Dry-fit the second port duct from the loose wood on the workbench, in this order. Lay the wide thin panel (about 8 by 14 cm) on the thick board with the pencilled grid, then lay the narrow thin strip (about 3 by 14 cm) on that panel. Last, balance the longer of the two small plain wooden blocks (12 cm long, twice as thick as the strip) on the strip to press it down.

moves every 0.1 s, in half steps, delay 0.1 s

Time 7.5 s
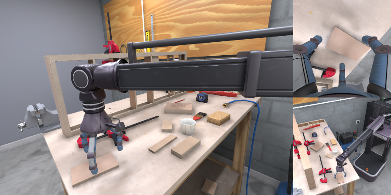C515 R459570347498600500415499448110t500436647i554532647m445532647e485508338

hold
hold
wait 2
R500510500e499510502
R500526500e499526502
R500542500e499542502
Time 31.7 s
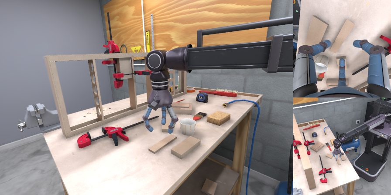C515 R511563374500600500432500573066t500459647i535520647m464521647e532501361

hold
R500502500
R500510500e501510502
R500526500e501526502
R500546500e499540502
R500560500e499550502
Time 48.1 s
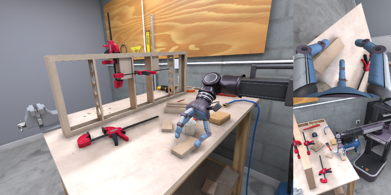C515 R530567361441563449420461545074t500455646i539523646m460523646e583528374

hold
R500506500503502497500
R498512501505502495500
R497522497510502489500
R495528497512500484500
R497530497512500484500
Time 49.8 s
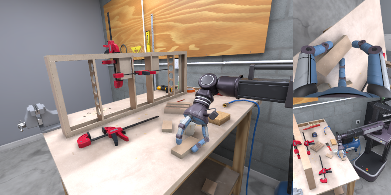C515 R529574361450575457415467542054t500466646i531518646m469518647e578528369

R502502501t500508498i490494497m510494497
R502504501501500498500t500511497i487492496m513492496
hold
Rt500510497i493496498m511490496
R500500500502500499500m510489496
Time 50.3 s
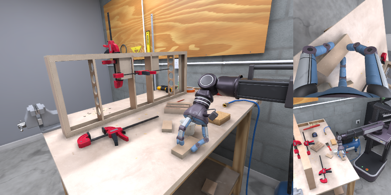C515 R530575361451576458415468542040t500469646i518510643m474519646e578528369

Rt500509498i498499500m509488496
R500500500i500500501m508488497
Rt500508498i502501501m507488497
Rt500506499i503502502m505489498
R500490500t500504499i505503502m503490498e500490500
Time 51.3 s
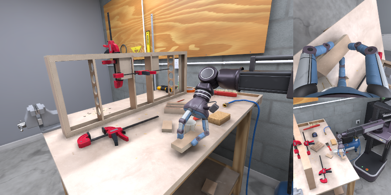C515 R530567361451576458415468542045t500468647i522513645m471516647e578521369

R500470500t500509497i495497498m511491496e498470501
Rt500510498i496497499m511490496
Rt500509498i497498499
Ri499500500m509489496
Rt500507498i502501501m507490497
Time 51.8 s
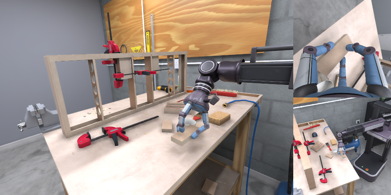C515 R530562361451577459415468542039t500469647i517510643m473517646e578515369

Rt500506498i504502502m505491498
Rt500505499i505503502m503492499
R496496501499500502500
R490492503495502505500t500504498m504494498
R478482510490506511500t500504498i502501500
R466472519488510516500t500505499i501501500
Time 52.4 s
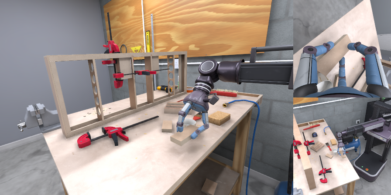C515 R529561361450575458415467542044t500468647i522512645m471516647e578515369

R457464540485516521500t500507498i498499499m508493497
R454460562483522523500t500511497i494496497m511490495
R460462591487530520500i494496498
R469470611490534517500t500510497i496498499m510490496
R483480626494536510500t500509497i499500500
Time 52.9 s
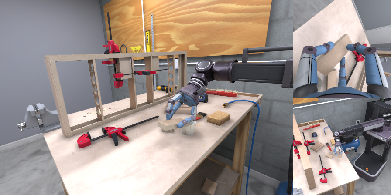C515 R520553372434562459428461557040t500468646i518510643m473517646e577515379

R494490630497536505500t500508498i501501501m507490497
R505496631501536502500t500507498i503501501m506491497
R513498631502536499500i503502501m506491498
R522500631502536499500t500506498m505491498
R525500630500536500500
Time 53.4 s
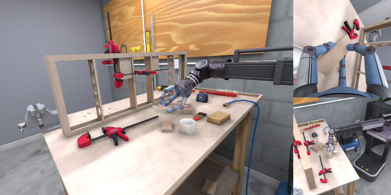C515 R518551402422558478449460576041t500468646i519511644m472517646e581515396

R531500628500536500500
R537500627500536500500t500508498m508491497
R545500625500536500500i498499500m509491497
R548502622499536498500
R555506616501534496500
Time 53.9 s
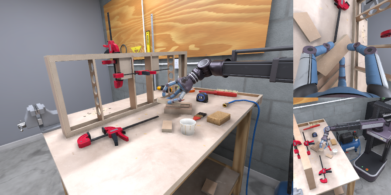C515 R525551432419558501472460587042t500468646i520512644m471516647e589515411

R559512609500532492500i501500500m507491497
R561516592499528488500t500507498i502501500m506492497
R556520572498524486500t500506499i503501501m505493498
R546520550496518486500
R535520532497512488500t500506498
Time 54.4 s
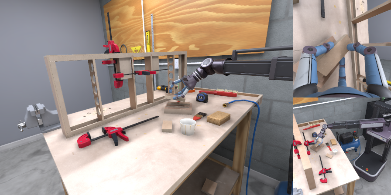C515 R539554456425563519491462592042t500468647i520511644m472517647e597515422

R523516517498506492500t500506498i501501500
Rt500505498i501501500m505493498
R504504501499500498500
Rt500507498i499500499m506492497
Rt500508498i497498499m508491497
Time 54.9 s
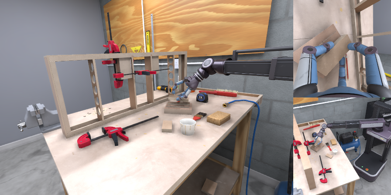C515 R544557461430568522494463593044t500467646i522512645m471516647e599515425

Rt500509497i496498498m510491496
hold
Ri499499500m509491497
R498500499499500498500t500508498m508490497
R498502499
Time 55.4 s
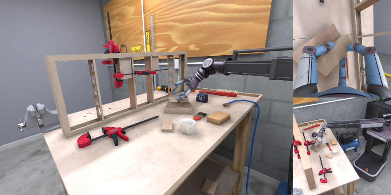C515 R544557461430568522494464593040t500468646i518511643m472517646e599515425

R498506501498500494500
R500512500498500492500t500507498i501501500m507491497
R498516501497500488500m506491497
R498518501497500488500t500506499i502501501
R498516501497500488500m505492498
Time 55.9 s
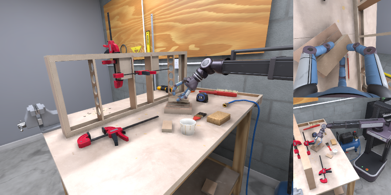C515 R544559461433571521492465593041t500468646i519511644m472517647e596515426

R499512502498500492500
R498508501498502494500i501501500
R500506500497500497500t500506498i502501500m505493498
R500504500499500496500t500505498m504494498
R500502500499500498500
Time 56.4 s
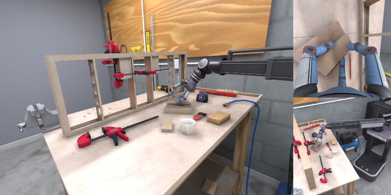C515 R544561461438576520490467594043t500468647i521512644m471516647e593515427

Rt500506498m506493498
Rt500508498i497498499m509491497
R500500500t500510497i495497498m511490495
Rt500509497m510491496
Rt500504499i499500500m504496499
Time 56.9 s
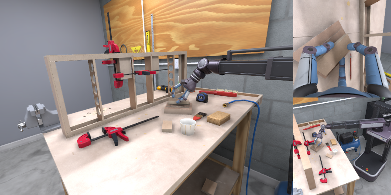C515 R544562461438576520490468594042t500468646i520511644m472517647e593515427

Rt500499500i504502501m499500500
Rt500498500i505503501m498500500
Rt500498500i505503501m498500500
Rt500498500i504502501m498500500
Rt500496500i504502501m496501500
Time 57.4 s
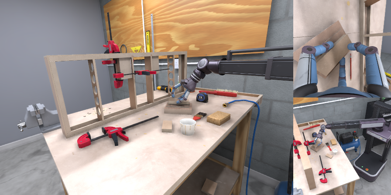C515 R544562461438576520490468594047t500466646i522513644m470518647e593515427

Rt500491500i512507502m492504500
Rt500490500i514508502m491505500
Ri512507501m494504500
Rm497502500
hold
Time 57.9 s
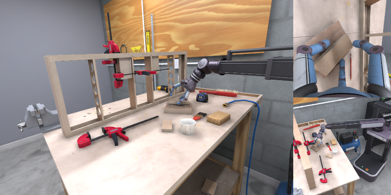C515 R544562461438576520490468594071t500455647i536520646m461522647e593515427

Ri502501500
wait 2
R502496499501500504500t500496500i504502500m497502500
R502490499502500508500t500491500i508505500m492505500
R504478499504500515500t500488500i510506500m490506500
R508466498508500523500
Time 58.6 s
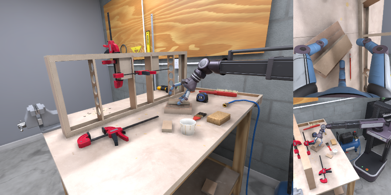C515 R544560461436574520491467594086t500448647i544525646m456526647e594515427

R514450492510500532500
R520438480512500538500t500499500m498501500
R533440460511500536500
R547450440509500529500
R555464426507500519500
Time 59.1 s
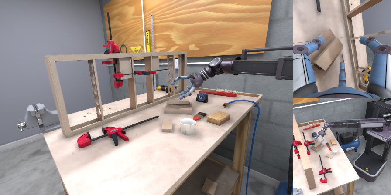C515 R548548456420555525500458591099t500442647i550528646m450529647e606515420

R556476419504500514500
R553484424503500510500
R549490434
R536494447
R525498462
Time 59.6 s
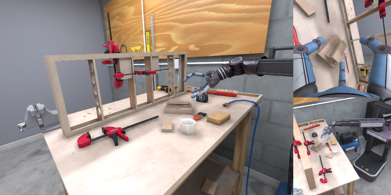C515 R560543440416547527504456590099t500442647i550528646m450529647e620515401

R513500480
R506500492500500500500
R501500498
hold
hold
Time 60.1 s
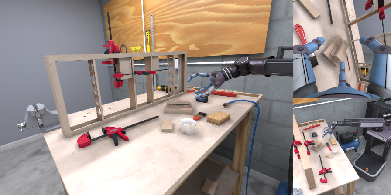C515 R563543436416546527504456590099t500442647i550528646m450529647e624515396

hold
hold
hold
hold
hold
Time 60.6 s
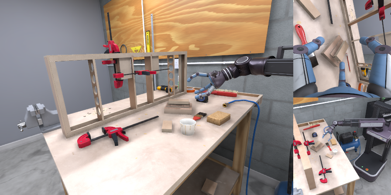C515 R563543436416546527504456590099t500442647i550528646m450529647e624515396

done
